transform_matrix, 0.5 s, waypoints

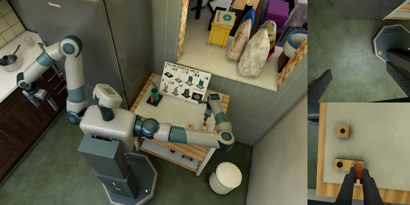R 418 -609 130, 0 1 -100, 98 -22 0, 17. L 98 477 423, 1 0 -100, 0 -100 0, 128. Base. Camera -444 -397 1445, 57 14 -81, 22 -98 -2
right matrix: 0.216 0.976 0.003 0.418 0.976 -0.216 0.005 -0.609 0.005 0.002 -1.000 0.130; gripper: 0.017
left matrix: 1.000 0.000 0.006 0.098 0.000 -1.000 0.002 0.477 0.006 -0.002 -1.000 0.423; gripper: 0.128
base: 0.000 0.000 0.000

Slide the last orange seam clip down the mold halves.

right matrix: 0.715 0.699 0.002 0.502 0.699 -0.715 0.004 -0.446 0.004 -0.001 -1.000 0.187; gripper: 0.000
left matrix: 1.000 0.000 0.006 0.099 0.000 -1.000 0.000 0.477 0.006 0.000 -1.000 0.423
